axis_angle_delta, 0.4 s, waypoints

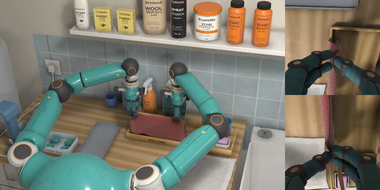R 571 -211 156, 5 0 -100, 100 -1 5, 0, tips 0 -9 145, 12 6 147, -12 6 147. L 563 -12 154, 5 -1 -100, 100 0 5, 0, tips 0 10 146, 12 -7 147, -12 -7 146. Base. Camera -925 -591 1258, 79 29 -54, 31 -95 -5

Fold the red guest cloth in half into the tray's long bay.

right position: 0.0 0.0 0.0; thumb: 0.0 1.6 -0.8; index: 0.0 -1.3 -0.6; middle: 0.0 -1.2 -0.6
left position: 0.0 0.1 0.0; gripper: 0.0; thumb: 0.0 -1.7 -0.9; index: 0.0 1.3 -0.7; middle: 0.0 1.2 -0.5
base: 0.0 0.0 0.0
